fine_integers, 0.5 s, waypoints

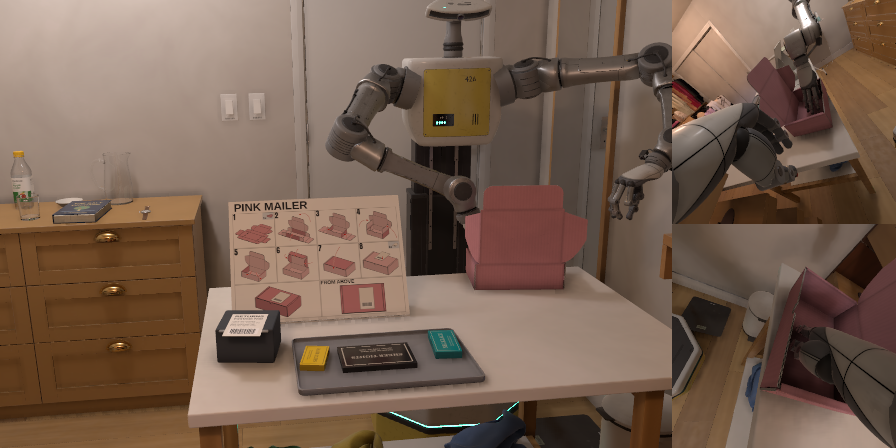R 535 -36 17, -9 -27 -96, 32 90 -29, 44, tips 30 104 101, 29 157 103, 4 172 101, -19 157 104. L 582 353 174, 6 -16 -99, -34 93 -17, 26, tips 15 -29 134, 26 -72 135, 6 -72 135, -11 -44 71. Base. Camera 2360 -524 633, -97 6 -25, 6 100 -2
53507,-3607,1670,-5154,-30197,4474,4372,3040,10449,10129,2870,15665,10300,431,17217,10143,-1900,15715,10448,58224,35344,17380,-5356,30560,-2646,2648,1508,-2931,13397,2574,-7194,13546,648,-7204,13481,-1055,-4359,7135,0,0,0

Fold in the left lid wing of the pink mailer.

53426,-3799,550,-5151,-29969,5085,2763,3039,10471,10148,2875,15484,10474,484,16309,11279,-1890,15606,10547,58393,35469,17149,-5359,30592,-2632,2656,1480,-2976,13406,2540,-7163,13526,649,-7142,13491,-1052,-4359,7099,1,12,6
